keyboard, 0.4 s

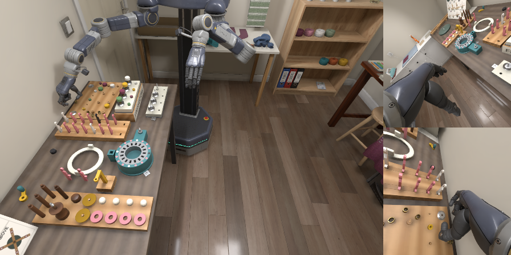R -619 696 847, 0 100 0, -56 0 -83, 30, tips 16 16 107, 16 78 108, 6 43 74, -10 40 66, -22 39 60. L 6 532 831, 0 100 0, 27 0 96, 96, tips 15 12 123, 21 -106 124, 4 -106 125, -13 -107 122, -28 -104 102. Base. Camera 1629, 1 72 69, 100 -1 0

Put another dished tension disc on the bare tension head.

R> a13 f41 s5 q1
